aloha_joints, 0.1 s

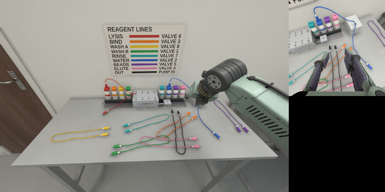R joints 93 100 -61 123 93 -78 -133, 676 -180 1046, 60 -1 -80, -16 -98 -11, 45. Torso joints 619. Base. Head 6 36. Camera 243 9 1365, 81 8 -58, 10 -100 0
[1.621, 1.743, -1.060, 2.142, 1.628, -1.366, -2.328, 0.38, 0.619, 0.000, 0.000, 0.000, 0.100, 0.621]

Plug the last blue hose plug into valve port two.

[1.605, 1.776, -1.111, 1.915, 1.784, -1.519, -2.443, 0.38, 0.618, 0.000, 0.000, 0.000, 0.099, 0.623]
